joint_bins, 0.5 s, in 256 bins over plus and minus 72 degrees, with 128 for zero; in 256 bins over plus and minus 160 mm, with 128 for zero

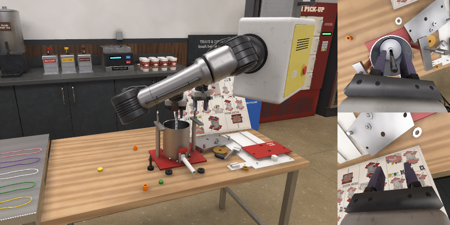R joints 63 42 -87 118 65 -86 114, 411 -151 190, 0 0 -100, 61 79 0, 48. L joints 56 43 -81 128 53 -71 -156, 391 85 223, 20 -35 -91, -87 -50 1, 36. Torso joints 438. Base. Camera -325 1006 631, 61 -73 -33, -77 -64 1

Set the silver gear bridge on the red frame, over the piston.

128 128 123 130 125 131 104 99 134 129 131 132 135 123 130 97 128 128 128 128
